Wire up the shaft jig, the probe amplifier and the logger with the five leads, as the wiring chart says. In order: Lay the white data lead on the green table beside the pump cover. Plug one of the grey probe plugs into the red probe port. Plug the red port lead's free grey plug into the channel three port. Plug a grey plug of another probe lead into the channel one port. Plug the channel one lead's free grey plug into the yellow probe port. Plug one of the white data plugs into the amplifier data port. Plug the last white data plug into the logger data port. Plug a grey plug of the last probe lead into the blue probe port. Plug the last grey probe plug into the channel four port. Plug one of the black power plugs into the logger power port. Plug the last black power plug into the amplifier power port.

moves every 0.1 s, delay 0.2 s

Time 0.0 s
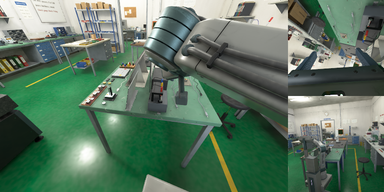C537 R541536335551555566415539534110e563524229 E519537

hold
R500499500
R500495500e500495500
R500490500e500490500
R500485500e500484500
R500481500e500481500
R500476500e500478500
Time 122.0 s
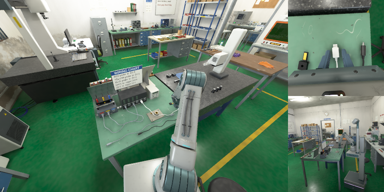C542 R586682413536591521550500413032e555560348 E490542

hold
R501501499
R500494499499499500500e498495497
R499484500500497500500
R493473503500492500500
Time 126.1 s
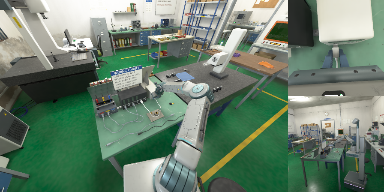C542 R526674443481590538589500546017e575583351 E490542

R493500512503500502500
R494500511505500503500
R495500507
hold
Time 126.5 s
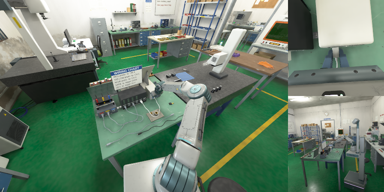C542 R525674446480591538589500546017e574585353 E490542

hold
R497500502501500500500
R500499497500500499500
R500499496
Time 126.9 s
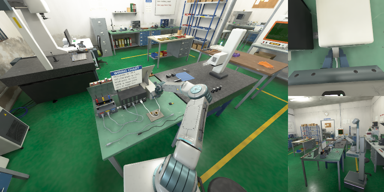C542 R525674446480590538589500546017e574585353 E490542

R500499496500500500500
hold
R500499497
hold
hold
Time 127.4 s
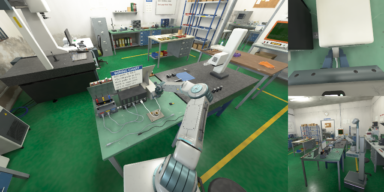C542 R526674445481590539589499545017e574584351 E490542

R500499496499500501511
hold
R501499498
hold
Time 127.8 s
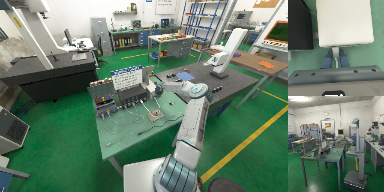C542 R526674444481590538589500545028e575584352 E490542

R500495499
R501485495
R503476486
R506472473500502500500
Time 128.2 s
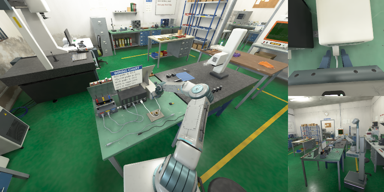C542 R526673444480590538589501545028e575583351 E490542

R507472462500504500500e506457472
R507475455500504500500e504453468
R507478452500504500500e502455465
R507480451499505500500
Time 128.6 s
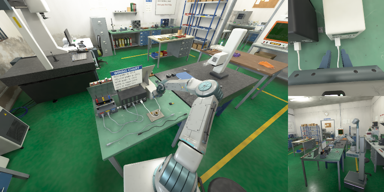C542 R527664437481590539590500544028e578571343 E490542

R507481451499505500500
R506481453500505500500
R506483459500504500500
R504487468500503500500
